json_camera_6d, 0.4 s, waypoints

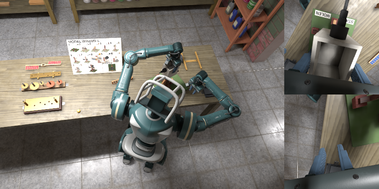R 385 -27 1521, -7 47 88, -55 -76 36, 28. L 208 -199 1448, -8 46 89, -55 -76 34, 71. Base. Camera 1472, 7 -46 -88
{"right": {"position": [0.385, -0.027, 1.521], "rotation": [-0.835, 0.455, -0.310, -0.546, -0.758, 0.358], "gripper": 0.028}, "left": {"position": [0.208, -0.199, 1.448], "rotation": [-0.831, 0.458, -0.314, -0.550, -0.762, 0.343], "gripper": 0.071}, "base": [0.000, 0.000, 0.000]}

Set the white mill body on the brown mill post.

{"right": {"position": [0.385, -0.027, 1.521], "rotation": [-0.835, 0.455, -0.310, -0.546, -0.758, 0.358], "gripper": 0.028}, "left": {"position": [0.208, -0.193, 1.463], "rotation": [-0.831, 0.458, -0.315, -0.550, -0.762, 0.342], "gripper": 0.062}, "base": [0.000, 0.000, 0.000]}
